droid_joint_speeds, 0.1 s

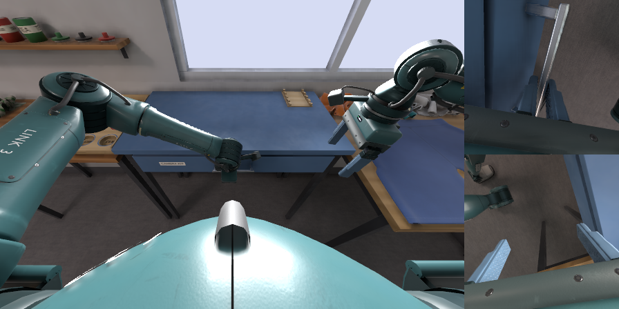R joints 97 71 -86 123 -79 93 -27, 366 -272 915, 1 9 -100, 98 -17 -1, 100. L joints 92 11 -120 102 -118 64 12, 447 11 721, 36 1 -93, -93 0 -36, 13. Torso joints 286. Base. Head 0 49. Camera 107 0 1211, 66 0 -75, 0 -100 0

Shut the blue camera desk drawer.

[0.00, 0.00, 0.00, 0.00, 0.00, 0.00, 0.00, 0.09, 0.00, 0.00, 0.00, -0.04, 0.02, -0.02, -0.04, 1.00, 0.000, 0.000, 0.000, 0.00, 0.00, 0.00]
